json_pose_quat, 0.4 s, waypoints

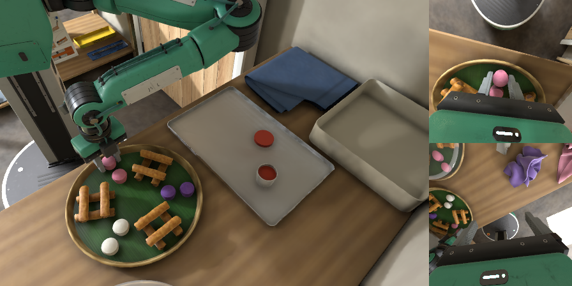R 568 -107 1052, 0 0 -100, 0 -100 0, 110. L 402 196 812, 0 0 -100, -39 92 1, 35. Base. Camera 889 240 1475, -54 28 -79, 38 92 6
{"right": {"position": [0.568, -0.107, 1.052], "rotation": [0.001, 1.000, 0.000, -0.001], "gripper": 0.110}, "left": {"position": [0.402, 0.196, 0.812], "rotation": [0.002, 0.200, -0.980, -0.002], "gripper": 0.035}, "base": [0.000, 0.000, 0.000]}

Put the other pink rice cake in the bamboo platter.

{"right": {"position": [0.568, -0.108, 1.052], "rotation": [0.001, 1.000, 0.000, 0.000]}, "left": {"position": [0.402, 0.197, 0.801], "rotation": [0.001, 0.200, -0.980, -0.002]}}
